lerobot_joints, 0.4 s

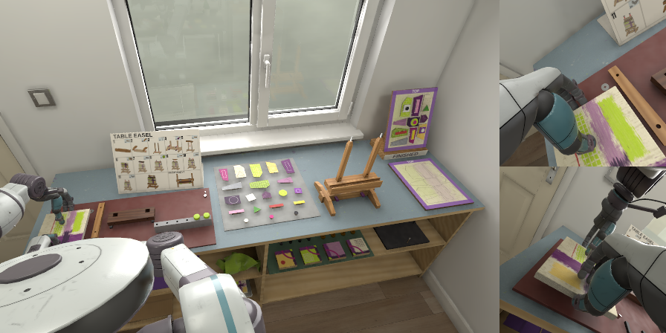R joints 80 -7 -86 76 -3 -91 91, 730 311 80, 36 -6 -93, 92 -14 37, 33, tips 21 30 154, 30 83 155, 6 83 155. L joints 97 35 -85 60 74 -57 18, 920 277 85, -23 4 -97, -96 16 23, 61, tips 21 -17 153, 34 -99 154, 9 -99 155. Torso joints 478. Base. Camera -125 -160 1112, 69 -28 -67, -35 -94 2
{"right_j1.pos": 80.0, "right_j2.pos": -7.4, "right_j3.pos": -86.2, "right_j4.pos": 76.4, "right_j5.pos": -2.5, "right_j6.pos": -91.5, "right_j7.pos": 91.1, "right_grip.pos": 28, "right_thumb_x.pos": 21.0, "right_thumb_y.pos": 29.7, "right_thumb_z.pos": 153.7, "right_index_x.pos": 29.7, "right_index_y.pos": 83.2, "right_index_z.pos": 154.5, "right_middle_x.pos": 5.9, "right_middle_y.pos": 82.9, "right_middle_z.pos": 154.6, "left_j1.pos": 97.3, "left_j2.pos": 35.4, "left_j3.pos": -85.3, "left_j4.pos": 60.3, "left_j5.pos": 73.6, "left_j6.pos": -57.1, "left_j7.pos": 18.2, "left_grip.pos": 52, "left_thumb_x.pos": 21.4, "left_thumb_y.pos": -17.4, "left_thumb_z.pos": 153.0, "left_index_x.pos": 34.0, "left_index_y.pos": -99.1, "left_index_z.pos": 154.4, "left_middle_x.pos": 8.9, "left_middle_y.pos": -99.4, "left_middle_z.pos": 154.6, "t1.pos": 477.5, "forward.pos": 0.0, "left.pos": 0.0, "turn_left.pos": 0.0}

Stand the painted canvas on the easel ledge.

{"right_j1.pos": 82.0, "right_j2.pos": -7.1, "right_j3.pos": -86.0, "right_j4.pos": 78.0, "right_j5.pos": -1.2, "right_j6.pos": -93.0, "right_j7.pos": 90.7, "right_grip.pos": 14, "right_thumb_x.pos": 22.9, "right_thumb_y.pos": 51.2, "right_thumb_z.pos": 148.6, "right_index_x.pos": 29.7, "right_index_y.pos": 83.5, "right_index_z.pos": 154.5, "right_middle_x.pos": 6.2, "right_middle_y.pos": 83.4, "right_middle_z.pos": 154.6, "left_j1.pos": 98.7, "left_j2.pos": 36.4, "left_j3.pos": -85.1, "left_j4.pos": 62.3, "left_j5.pos": 73.9, "left_j6.pos": -59.4, "left_j7.pos": 18.9, "left_grip.pos": 39, "left_thumb_x.pos": 21.5, "left_thumb_y.pos": -17.4, "left_thumb_z.pos": 153.1, "left_index_x.pos": 32.9, "left_index_y.pos": -89.1, "left_index_z.pos": 154.4, "left_middle_x.pos": 8.5, "left_middle_y.pos": -89.8, "left_middle_z.pos": 152.9, "t1.pos": 477.4, "forward.pos": 0.1, "left.pos": 0.1, "turn_left.pos": 0.0}
